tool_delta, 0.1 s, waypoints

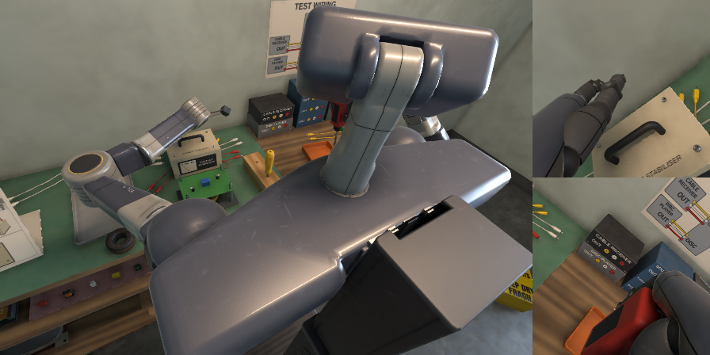R 279 468 743, 0 100 0, -49 0 87, 36, tips 16 13 124, 21 64 127, 4 64 126, -12 55 122, -28 56 109. L -213 614 754, -6 99 12, 43 14 -89, 30, tips 59 -102 75, 27 -141 99, 4 -152 104, -18 -137 105, -41 -118 90. Base. Camera 789, 6 73 68, 100 -8 0

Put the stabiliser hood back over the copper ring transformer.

R500500499500499499485t502536491i498477491m500487495r499501500 L500501500500500500470t504504503i497549511m500545514r503530509l504516506 B500499500
